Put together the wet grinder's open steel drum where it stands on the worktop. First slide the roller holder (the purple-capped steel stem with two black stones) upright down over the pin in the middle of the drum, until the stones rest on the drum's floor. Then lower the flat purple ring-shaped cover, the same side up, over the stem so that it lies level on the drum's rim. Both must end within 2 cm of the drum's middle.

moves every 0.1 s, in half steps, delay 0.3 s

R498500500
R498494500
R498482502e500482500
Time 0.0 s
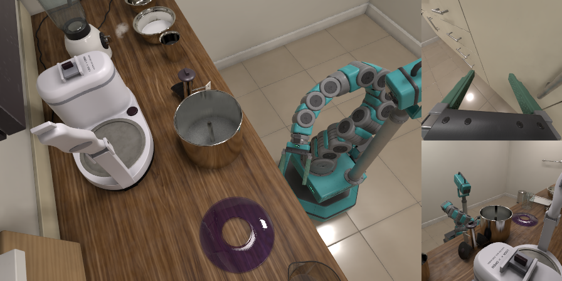C558 R548769361477550416410521538080e617720447

R498466502e500466500
R496454500e500456500
R498450500e500454500
R498450500e502454500
R498456500e500458500
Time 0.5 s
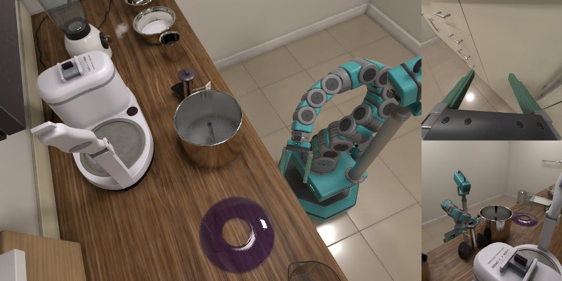C558 R548762361477550416410521538080e617713447

R498460500e500460500
R498460500e500460500
R498466502e498462502
R498480502e496474502
hold
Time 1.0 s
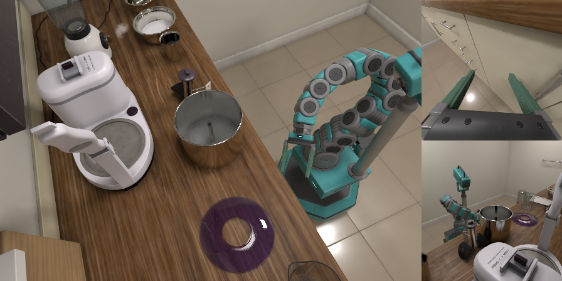C558 R548749361477550416410521538080e617701447

hold
hold
hold
R508486503502496502478
R521470508507492505500
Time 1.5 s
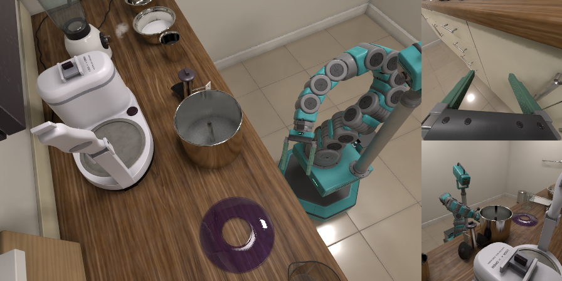C558 R548747361477550416410521538080e617698447

R530448517511488511500
R535432527513486513500
R521422538513490513500
R502420548511496513500
R479422556505502514500
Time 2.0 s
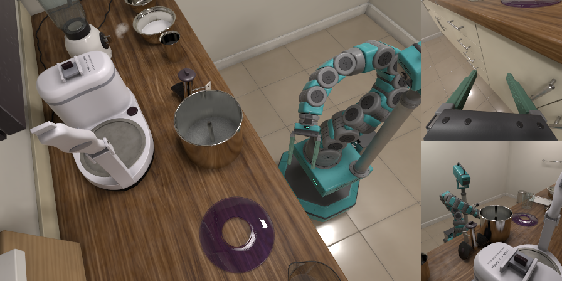C558 R555736365479555419406511532061e625694445

R459428562501510512500
R443438563499516508500
R431442564497520508500
R425452563493524509500
R419456563491526509500
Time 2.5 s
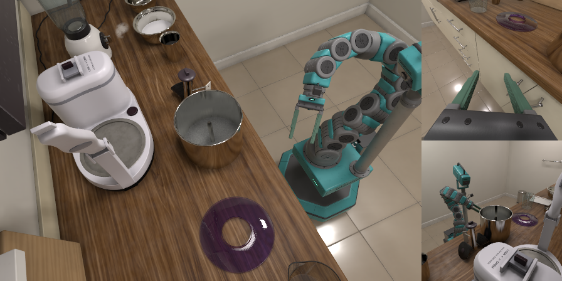C558 R549715380468556424407498538058e629687445

R417460564491528507500
R415462564491530507500
R415462564491530507500e475494512
R413462564491528507500e471494513
R411464564489530507500
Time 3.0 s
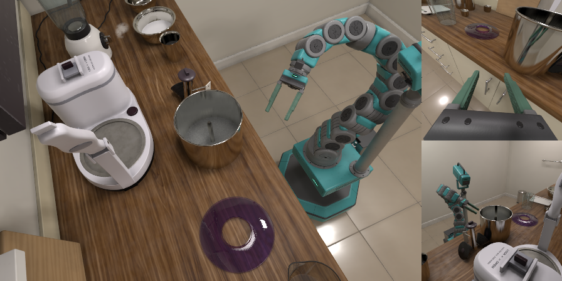C558 R528703397447548430419496559058e624685447

R411468562489532509500
R411472560489532511500
R413476558489534509500
R414480554489534511500
R418486547489534513500
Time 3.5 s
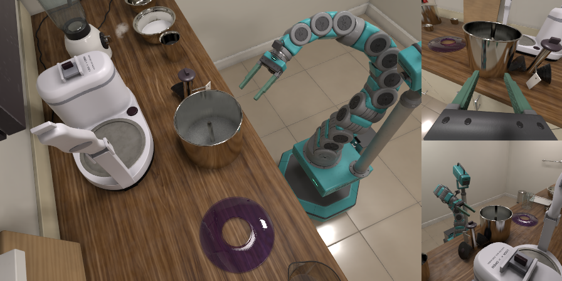C558 R505693414426537443438497578058e615682449

R421494541489534511500
R425500535489532511500
R430508526491532513500
R439512519491530513500
R455514512493524511500
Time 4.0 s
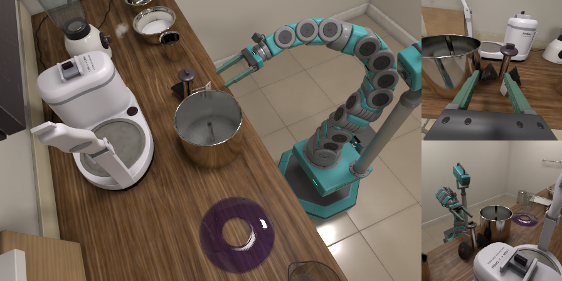C558 R484689426410525465464501593058e607682445

R470514507497516506500
R484508503498510504500
hold
hold
hold
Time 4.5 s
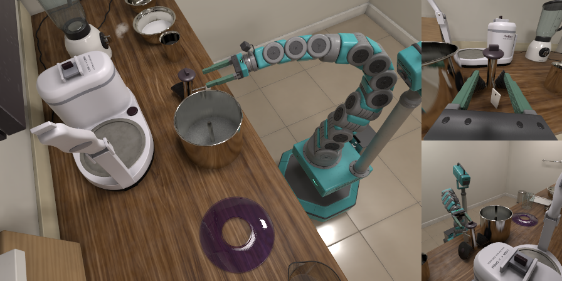C558 R473692429403516481482503598058e602683440

hold
hold
R498502502
hold
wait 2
R486502497
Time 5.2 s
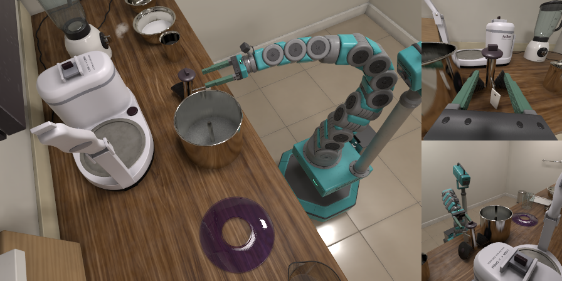C558 R473692429403515482482504598058e602683440

R469506493
R453510490
R443510489
R445510489502500502500
R457506490
R467504493
